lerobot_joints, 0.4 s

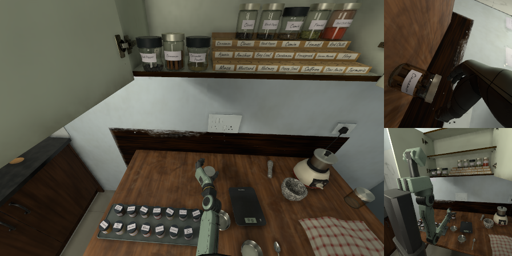R joints -12 -5 101 45 -23 -121, 655 156 148, 95 -16 -27, 19 98 9, 89, tips 20 2 149, 27 110 150, 5 110 150, -16 111 146. Torso joints 671. Base. Head 24 38. Camera 109 35 904, 72 32 -62, 40 -92 0
{"j1.pos": -11.8, "j2.pos": -4.8, "j3.pos": 101.4, "j4.pos": 44.5, "j5.pos": -22.7, "j6.pos": -121.2, "grip.pos": 78, "thumb_x.pos": 19.8, "thumb_y.pos": 1.7, "thumb_z.pos": 148.8, "index_x.pos": 27.4, "index_y.pos": 110.1, "index_z.pos": 150.1, "middle_x.pos": 5.1, "middle_y.pos": 110.2, "middle_z.pos": 150.1, "ring_x.pos": -16.3, "ring_y.pos": 111.4, "ring_z.pos": 145.9, "t1.pos": 671.0, "forward.pos": 0.0, "left.pos": 0.0, "turn_left.pos": 0.0, "pan.pos": 23.8, "tilt.pos": 38.0}

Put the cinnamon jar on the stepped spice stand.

{"j1.pos": -12.3, "j2.pos": -4.5, "j3.pos": 95.5, "j4.pos": 54.0, "j5.pos": -18.3, "j6.pos": -131.3, "grip.pos": 84, "thumb_x.pos": 19.8, "thumb_y.pos": -2.3, "thumb_z.pos": 148.8, "index_x.pos": 27.4, "index_y.pos": 114.1, "index_z.pos": 150.1, "middle_x.pos": 5.1, "middle_y.pos": 114.2, "middle_z.pos": 150.1, "ring_x.pos": -16.3, "ring_y.pos": 114.4, "ring_z.pos": 144.9, "t1.pos": 670.9, "forward.pos": 0.1, "left.pos": 0.0, "turn_left.pos": 0.0, "pan.pos": 23.8, "tilt.pos": 38.0}
